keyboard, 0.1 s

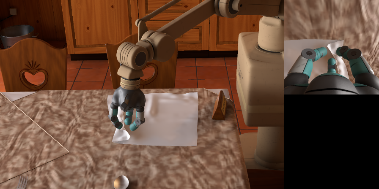R -87 769 1259, -14 98 -12, -79 -3 61, 28, tips 0 -24 119, 22 12 119, -21 12 119. Camera 1603, -2 47 88, 100 5 0

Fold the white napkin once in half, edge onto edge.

> a1 f8 x1
